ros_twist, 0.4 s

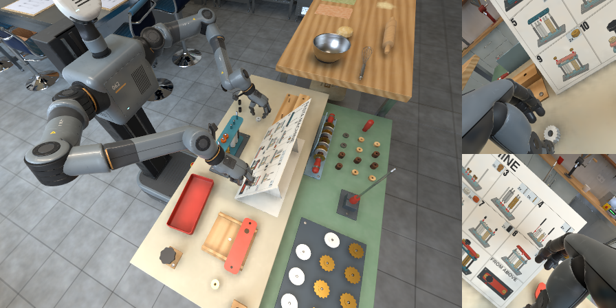R 665 -157 193, -1 0 -100, 100 9 -1, 70, tips 17 4 123, 27 90 125, 6 90 125, -13 40 67. L 590 282 47, 0 0 -100, -99 -13 0, 37, tips 17 -20 124, 26 -74 124, 6 -74 124, -13 -41 67. Base. Camera 816 -445 857, -27 46 -85, 90 43 -5

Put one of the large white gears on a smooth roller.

right_twist: {linear: {x: 0.114, y: -0.179, z: -0.094}, angular: {x: -0.01, y: 0.00, z: -0.13}}
right_gripper: {position: 0.070}
right_thumb: {thumb_x: 0.000, thumb_y: 0.000, thumb_z: 0.000}
right_index: {index_x: 0.000, index_y: 0.000, index_z: 0.000}
right_middle: {middle_x: 0.000, middle_y: 0.000, middle_z: 0.000}
right_ring: {ring_x: 0.000, ring_y: 0.000, ring_z: 0.000}
left_twist: {linear: {x: 0.000, y: 0.000, z: 0.000}, angular: {x: 0.00, y: 0.00, z: 0.00}}
left_gripper: {position: 0.038}
left_thumb: {thumb_x: 0.000, thumb_y: 0.000, thumb_z: 0.000}
left_index: {index_x: 0.000, index_y: 0.000, index_z: 0.000}
left_middle: {middle_x: 0.000, middle_y: 0.000, middle_z: 0.000}
left_ring: {ring_x: 0.000, ring_y: 0.000, ring_z: 0.000}
cmd_vel: {linear: {x: 0.000, y: 0.000}, angular: {z: 0.000}}
